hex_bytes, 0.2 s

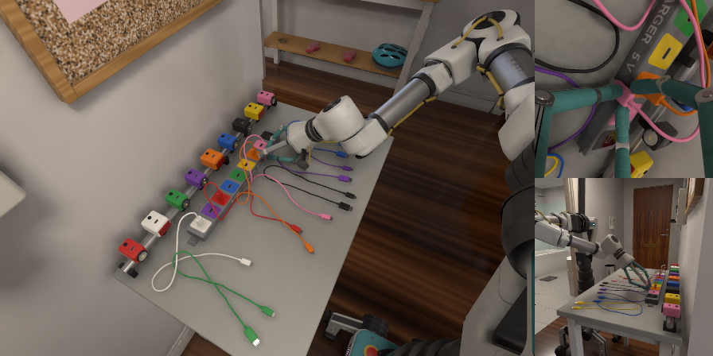R -29 646 600, -60 73 32, -64 -68 35, 14, tips 0 -8 199, 13 7 199, -16 7 199. Base. Camera 681, -3 79 62, 100 4 0

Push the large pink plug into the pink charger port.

7EE82881C93B7E9811DCF80076880F82B8148007E28157FF800800800
